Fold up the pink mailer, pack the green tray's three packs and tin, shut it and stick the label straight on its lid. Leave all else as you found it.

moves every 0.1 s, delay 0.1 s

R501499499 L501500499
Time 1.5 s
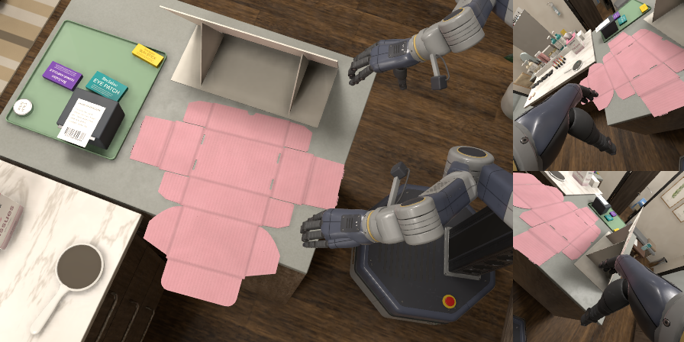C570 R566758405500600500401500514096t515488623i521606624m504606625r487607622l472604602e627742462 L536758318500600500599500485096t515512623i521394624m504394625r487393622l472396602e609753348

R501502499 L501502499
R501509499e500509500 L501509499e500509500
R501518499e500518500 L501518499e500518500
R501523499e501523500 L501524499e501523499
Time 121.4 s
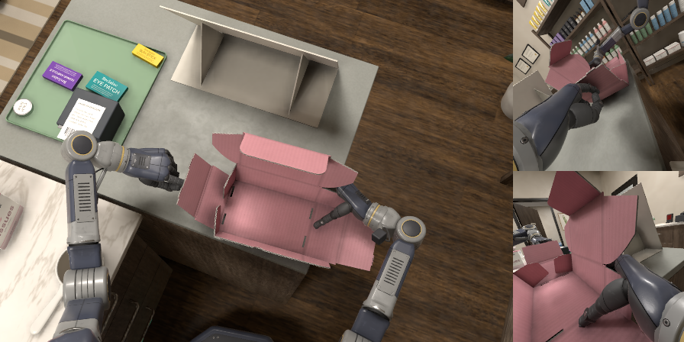C570 R529793344414551501478461589096t518485622i521599626m504607626r487607622l472605602e547776254 L446785352538592496408538509000t532422594i529392622m505460564r490462559l478462555e406769288

Rt474497493i500499500
Rt475497494i500502500
Ri500506499 Li500498499
Rt476497495i500507499
Rt477497495i500506498 L503499499i500497499
Rt477498495i500502499 Li500497499
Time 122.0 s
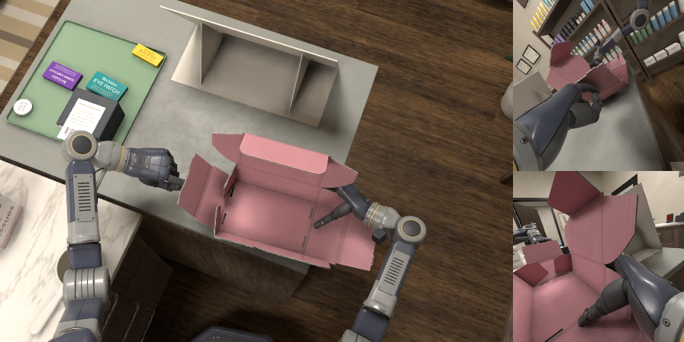C570 R529793344414552501477461589096t519485622i521604625m504607626r487607622l472605602e547776254 L446785352538593496408538509000t532422594i529391621m505460564r490462559l478462555e406769288

Rt476498495
Rt476498495
Rt476499495i501503499
Ri501505498
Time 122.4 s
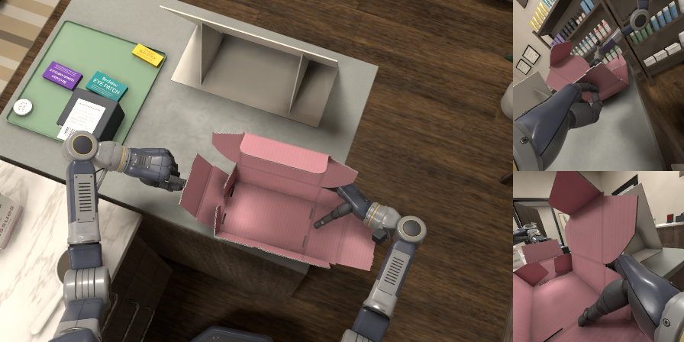C570 R529793344414552501477461589096t519486623i521602625m504607626r487607622l472605602e547776254 L446785352538593496408538509000t532422594i529390621m505460564r490462559l478462555e407769288

Rt477499496i501506498 L508491497
Rt478499496 L517479492
Rt479499496i500505498 L524474489i500499499
Ri500503499 L528475489e505501500
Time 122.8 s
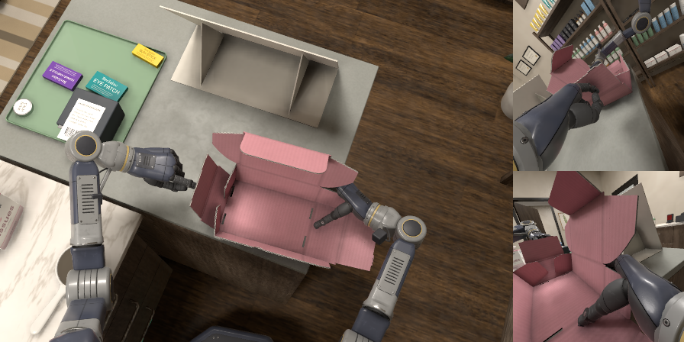C570 R530793344414552501477460589096t520486623i521607624m504607626r487607622l472605602e547776254 L452778349537593496408537509000t532422594i529390621m505460564r490462559l478462555e409770288

Rt480499497 L529484488500500501500
Rt478500496 L527495486500500503500i500499500
Rt478500497 L519501490
Rt482499498i500498501 L508501496500500501500
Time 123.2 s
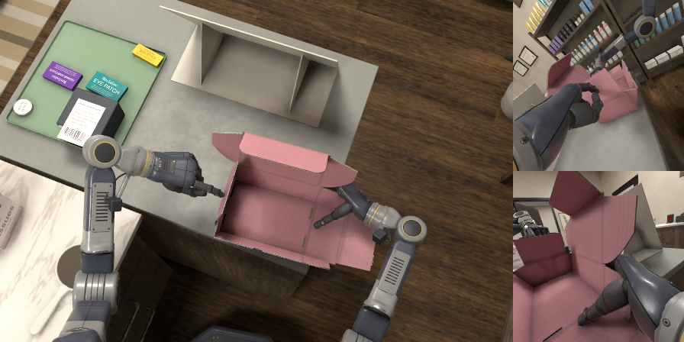C570 R530793344414552501477460589096t520487623i521609623m504607626r487607622l472605602e547776254 L462774344535594496407535509000t532422594i528391621m505460564r490462559l478462555e411772287

Rt480500497
Rt481499497i500497501 Li501498500
Rt480500498 Li501499500
Rt480501498 Lt500503504i500499500m500500502
